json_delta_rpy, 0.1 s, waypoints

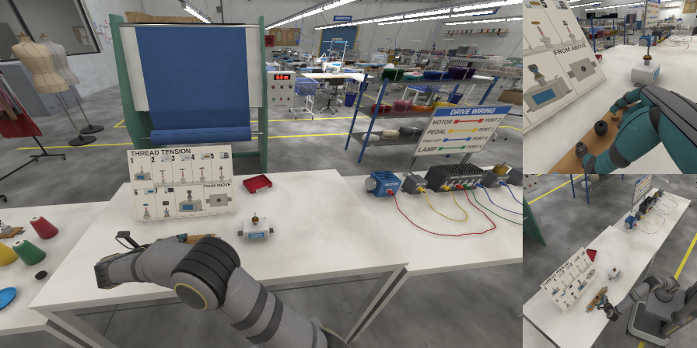R 530 256 65, 74 -2 -68, -1 -100 1, 45, tips 13 1 102, 13 80 104, 6 36 62. Base. Camera 22 128 636, 76 -30 -57, -37 -93 0

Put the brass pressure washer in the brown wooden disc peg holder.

{"arm": {"position": {"x": -9.7, "y": -94.4, "z": 23.2}, "rotation": {"roll": -2.5, "pitch": 13.7, "yaw": 8.7}, "grip": 0.24, "thumb": {"thumb_x": 1.2, "thumb_y": 18.0, "thumb_z": -11.2}, "index": {"index_x": 1.1, "index_y": -18.1, "index_z": -12.6}, "middle": {"middle_x": 0.0, "middle_y": 0.7, "middle_z": -0.9}}, "base": {"forward": 0.0, "left": -0.6, "turn_left": 0.0}}
